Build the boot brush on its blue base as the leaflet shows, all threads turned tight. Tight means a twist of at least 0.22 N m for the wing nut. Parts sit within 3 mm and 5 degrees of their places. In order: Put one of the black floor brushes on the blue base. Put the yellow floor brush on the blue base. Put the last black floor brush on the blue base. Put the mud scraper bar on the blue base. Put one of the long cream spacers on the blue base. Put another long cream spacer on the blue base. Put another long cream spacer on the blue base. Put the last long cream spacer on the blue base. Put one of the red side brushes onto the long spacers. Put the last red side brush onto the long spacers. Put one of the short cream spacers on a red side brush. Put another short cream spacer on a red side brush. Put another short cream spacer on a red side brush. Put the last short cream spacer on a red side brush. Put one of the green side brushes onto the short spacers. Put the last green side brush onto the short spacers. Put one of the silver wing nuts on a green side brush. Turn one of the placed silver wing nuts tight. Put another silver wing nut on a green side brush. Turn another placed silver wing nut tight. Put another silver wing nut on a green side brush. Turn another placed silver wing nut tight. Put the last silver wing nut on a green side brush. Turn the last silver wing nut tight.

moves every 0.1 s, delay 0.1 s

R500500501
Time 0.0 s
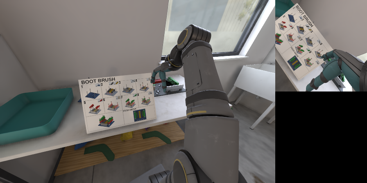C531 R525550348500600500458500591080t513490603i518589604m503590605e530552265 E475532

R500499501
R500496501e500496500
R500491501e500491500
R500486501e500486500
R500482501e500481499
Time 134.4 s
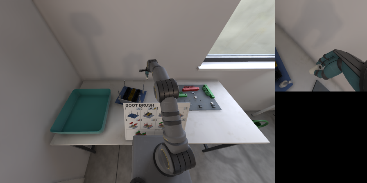C549 R521637417500600500501500600013t512526605i520552605m505551605e529572314 E500550

hold
R499499501
hold
hold
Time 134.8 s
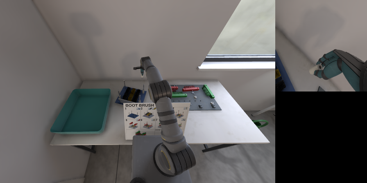C549 R512634419500600500501500600013t512526605i520552605m505551605e525576316 E500550

hold
hold
R502499500
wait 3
B500501500
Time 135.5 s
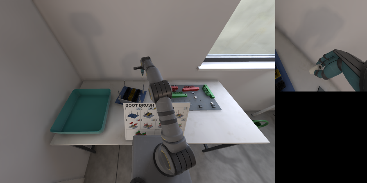C549 R512634419500600500501500600013t512526605i520552605m505551605e525575316 E500550

B500508500
B500522501
B499537502
B499549503
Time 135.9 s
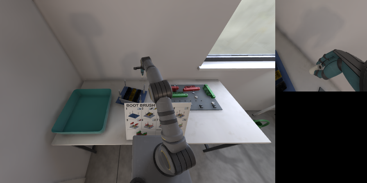C549 R512634419499600500501500600013t512526605i520552605m505551605e521576316 E500550

R498500499 B499555503
B499557503
B499553503
B499545503
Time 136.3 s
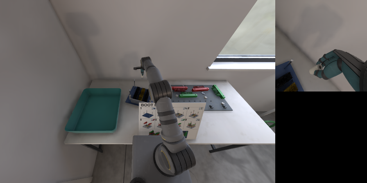C549 R513635419500600500501500600013t512526605i520552605m505551605e525575316 E500550

B499532502
B500517501
hold
hold
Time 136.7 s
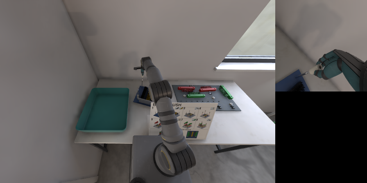C549 R513634419500600500501500600013t512526605i520552605m505551605e527575316 E500550

hold
hold
hold
hold
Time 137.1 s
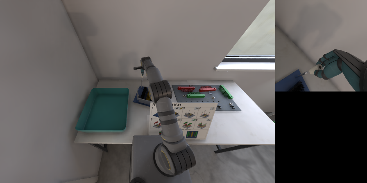C549 R513635419500600500501500600013t512526605i520552605m505551605e525575316 E500550

R501501500
R500511501
R500521502
R500519502
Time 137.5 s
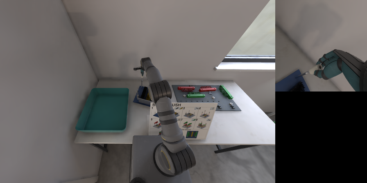C549 R512637419500600500501500600013t512526605i520552605m505551605e525576316 E500550

R501509501
hold
hold
hold
R501500500
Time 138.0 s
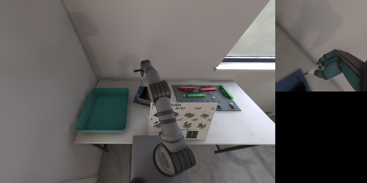C549 R512641420500600500501500600013t512526605i520552605m505551605e525578317 E500550

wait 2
R501502499501500500500
R501505499503500500500
R500507499
R500507500
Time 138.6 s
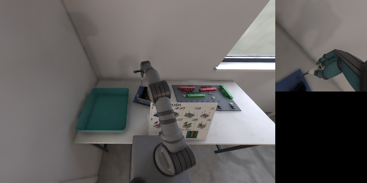C549 R513642420500600502501498600013t512526605i520552605m505551605e525577317 E500550

R500506500
R501506500
hold
hold
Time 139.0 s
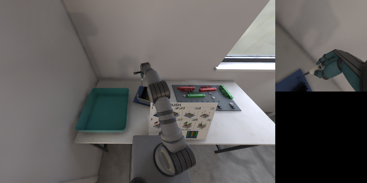C549 R512645420500600503501497600013t512526605i520552605m505551605e524577317 E500550

hold
R501513500500500504500
R502525500499500509500
R504533500499500516500
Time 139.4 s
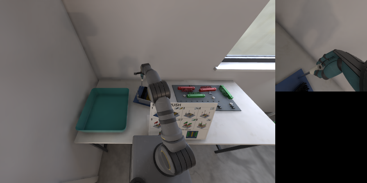C549 R512648420497600503501497600013t512526605i520552605m505551605e525578317 E500550

R504532500499500521500
R505532500498500524500
R504531501498499525500
R504533501499499520500t501507498i499496499
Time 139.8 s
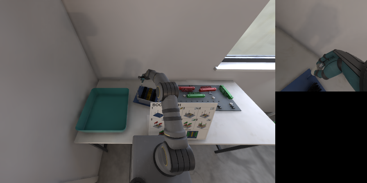C549 R513661420468595500501501600013t512526605i520552605m505551605e540584323 E500550

R503536500500500514500t501508498m501497499
R501537500t500507498
R500533500t500505499m500498499
R500521500
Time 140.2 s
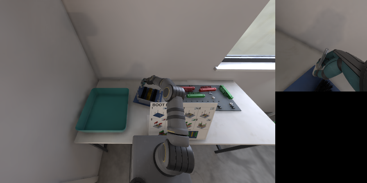C549 R513673420457590500501501600013t512526605i520552605m506552605e547592326 E500550

hold
Rt501507498
hold
Rt501508498m500497499
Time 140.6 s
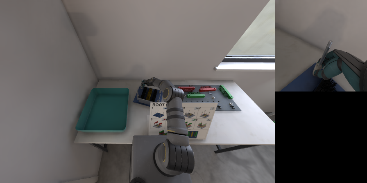C549 R513676420456590500501500600013t512526604i520552605m505551605e548596327 E500550

Rt501506498m500498499
Rt500502500i500499500m500499500
Rt500499500i500501500m500501500
R500501499t500499500i500501500m500502500
Rt500498500i500502500m500503500
Rt500497500i500503500m500503500
Rt500495500i500506500m500506500
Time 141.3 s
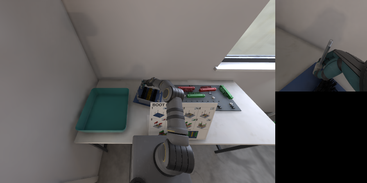C549 R513677420456590500501501600017t512524605i520554606m505554605e548596327 E500550

Rt501494500i500506500m500506500
Rt501496500
hold
hold
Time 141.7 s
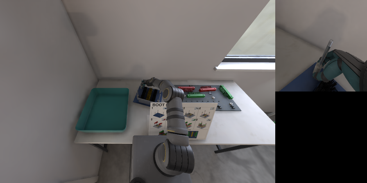C549 R513677420457590500501501600029t513518605i520561606m505560605e548596327 E500550

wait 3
R500489500t500495500i500504500m500505501
R501478500t500490500i500510500m500511501
R505468500t500485500i500515500m500515500
R511464499500499498500t500484500i500516500m500516500
